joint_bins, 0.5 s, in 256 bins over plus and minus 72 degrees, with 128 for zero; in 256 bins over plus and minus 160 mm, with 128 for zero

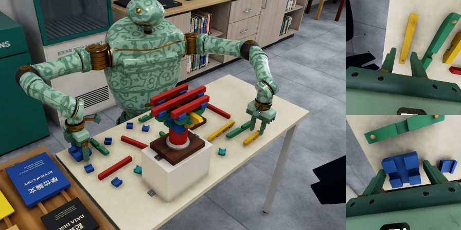R joints 108 77 -95 110 -124 106 -110, 476 -410 823, -1 -1 -100, 95 33 -1, 86. L joints 119 38 -110 68 -107 99 -73, 649 307 850, 0 1 -100, -94 -35 0, 34. Torso joints 173. Base. Camera 1439 -468 1642, -74 35 -57, 41 91 3

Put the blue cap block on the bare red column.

131 128 129 128 127 133 126 129 128 128 128 128 128 128 128 78 128 128 128 128
